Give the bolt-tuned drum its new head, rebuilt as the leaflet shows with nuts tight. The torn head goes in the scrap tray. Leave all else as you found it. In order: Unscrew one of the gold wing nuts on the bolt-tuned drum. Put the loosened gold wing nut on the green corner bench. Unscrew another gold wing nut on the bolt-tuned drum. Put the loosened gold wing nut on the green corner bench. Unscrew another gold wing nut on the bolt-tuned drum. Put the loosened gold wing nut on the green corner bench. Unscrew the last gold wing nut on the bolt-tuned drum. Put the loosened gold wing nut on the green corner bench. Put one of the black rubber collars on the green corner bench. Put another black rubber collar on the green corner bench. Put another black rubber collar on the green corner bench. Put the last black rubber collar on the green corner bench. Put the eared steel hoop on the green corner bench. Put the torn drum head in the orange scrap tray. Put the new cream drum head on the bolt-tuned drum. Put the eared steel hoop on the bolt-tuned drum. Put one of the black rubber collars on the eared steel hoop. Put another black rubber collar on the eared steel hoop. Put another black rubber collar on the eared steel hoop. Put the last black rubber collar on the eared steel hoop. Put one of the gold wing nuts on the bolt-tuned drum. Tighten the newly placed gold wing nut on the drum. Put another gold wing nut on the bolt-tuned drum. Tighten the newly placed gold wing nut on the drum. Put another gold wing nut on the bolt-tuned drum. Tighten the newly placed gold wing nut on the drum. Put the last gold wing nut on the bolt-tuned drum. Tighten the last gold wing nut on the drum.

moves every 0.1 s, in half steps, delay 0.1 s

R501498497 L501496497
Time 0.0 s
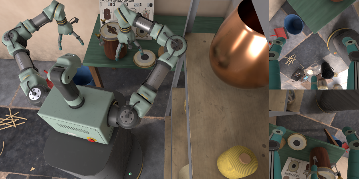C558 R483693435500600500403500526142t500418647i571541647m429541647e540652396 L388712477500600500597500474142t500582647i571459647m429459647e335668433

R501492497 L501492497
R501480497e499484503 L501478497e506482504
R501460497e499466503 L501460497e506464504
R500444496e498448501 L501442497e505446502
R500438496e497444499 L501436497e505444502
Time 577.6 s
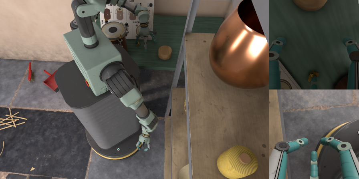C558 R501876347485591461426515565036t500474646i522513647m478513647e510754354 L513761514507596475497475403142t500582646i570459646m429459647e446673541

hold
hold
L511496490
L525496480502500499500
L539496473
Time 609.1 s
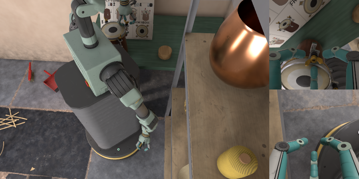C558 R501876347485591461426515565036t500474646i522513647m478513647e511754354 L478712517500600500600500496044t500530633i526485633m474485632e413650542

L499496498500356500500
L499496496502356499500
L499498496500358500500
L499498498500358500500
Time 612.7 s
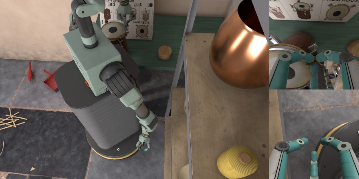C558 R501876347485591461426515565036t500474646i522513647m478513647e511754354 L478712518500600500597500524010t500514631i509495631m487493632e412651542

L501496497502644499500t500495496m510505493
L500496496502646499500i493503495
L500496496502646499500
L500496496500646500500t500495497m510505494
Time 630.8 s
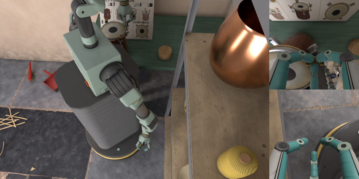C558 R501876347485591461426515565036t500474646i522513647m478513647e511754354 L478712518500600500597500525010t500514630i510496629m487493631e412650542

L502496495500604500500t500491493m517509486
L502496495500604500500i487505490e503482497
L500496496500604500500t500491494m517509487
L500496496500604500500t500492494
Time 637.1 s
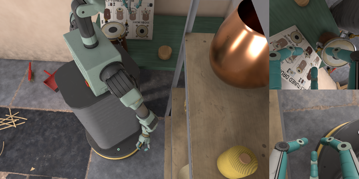C558 R501876347485591461426515565036t500474646i522513647m478513647e511754354 L489682516500600500484500401059t500538639i532481640m467482639e422628535

L505488496
hold
hold
hold
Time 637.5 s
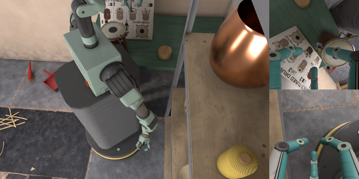C558 R501876347485591461426515565036t500474646i522513647m478513647e511754354 L490681516500600500483500401059t500538639i532481640m467482639e422628535

hold
hold
hold
hold
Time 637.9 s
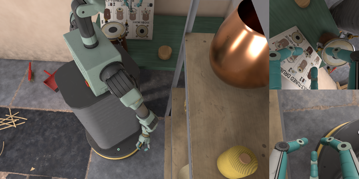C558 R501876347485591461426515565036t500474646i522513647m478513647e511754354 L490681516500600500483500401059t500538639i532481640m467482639e422628535

hold
hold
hold
hold
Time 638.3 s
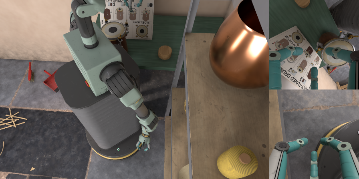C558 R501876347485591461426515565036t500474646i522513647m478513647e511754354 L490681516500600500483500401059t500538639i532481640m467482639e422628535

done
